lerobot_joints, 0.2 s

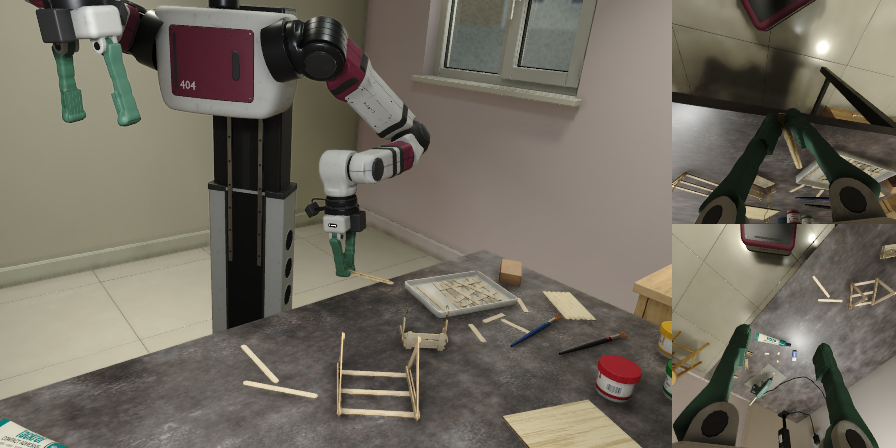R joints 101 0 17 -152 112 -143, 524 56 385, -6 9 -99, 17 98 8, 79. L joints -37 41 135 -153 91 -84, 144 308 42, 4 14 -99, -98 20 -2, 8. Torso joints 779. Camera 1098 502 503, -91 -21 -35, -25 97 6
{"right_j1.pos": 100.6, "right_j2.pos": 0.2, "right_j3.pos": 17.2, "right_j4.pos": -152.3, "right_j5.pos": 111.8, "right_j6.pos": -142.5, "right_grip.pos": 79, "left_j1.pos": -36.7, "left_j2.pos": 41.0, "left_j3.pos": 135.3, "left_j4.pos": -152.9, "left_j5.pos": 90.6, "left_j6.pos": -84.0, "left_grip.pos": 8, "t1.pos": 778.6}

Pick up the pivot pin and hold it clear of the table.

{"right_j1.pos": 94.9, "right_j2.pos": 0.6, "right_j3.pos": 20.3, "right_j4.pos": -147.5, "right_j5.pos": 109.9, "right_j6.pos": -133.6, "right_grip.pos": 39, "left_j1.pos": -30.3, "left_j2.pos": 42.5, "left_j3.pos": 136.7, "left_j4.pos": -150.3, "left_j5.pos": 97.6, "left_j6.pos": -70.7, "left_grip.pos": 0, "t1.pos": 778.6}
